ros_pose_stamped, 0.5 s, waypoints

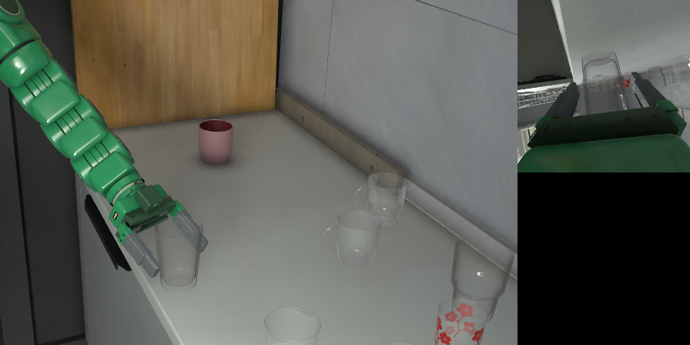R 596 300 52, 81 -32 -50, 37 93 1, 94. Camera 1037 -614 674, -29 86 -42, 94 34 5
pose: {position: {x: 0.5963, y: 0.3002, z: 0.0523}, orientation: {x: 0.165, y: 0.849, z: -0.090, w: 0.494}}
gripper: {position: 0.0940}

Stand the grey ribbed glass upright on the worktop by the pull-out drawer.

pose: {position: {x: 0.6000, y: 0.2992, z: 0.0500}, orientation: {x: 0.164, y: 0.849, z: -0.089, w: 0.494}}
gripper: {position: 0.0540}
